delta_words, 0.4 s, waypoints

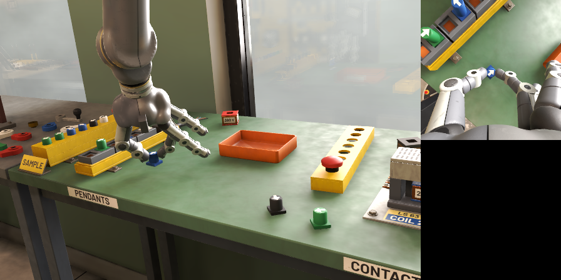R -158 325 909, -2 89 46, 99 -5 14, 15, tips 0 -20 175, 30 116 164, 0 18 177, -30 109 169. Base. Camera 371, -3 32 95, 100 10 0

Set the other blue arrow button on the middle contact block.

R left 1 up 41 away 14 cw 10 close 15t500513495i500487508m500479491r500497501 B500500500
